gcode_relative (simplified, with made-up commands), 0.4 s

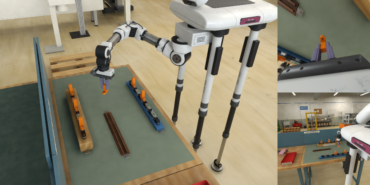R 728 -9 948, 1 0 -100, 74 -67 1, 17. Base. Camera 997 1178 1738, -31 -76 -57, -93 37 1

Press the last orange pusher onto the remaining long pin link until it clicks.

G91 G1 X-59.7 Y88.5 Z8.0 A-0.2 B0.1 C15.7 S0.1
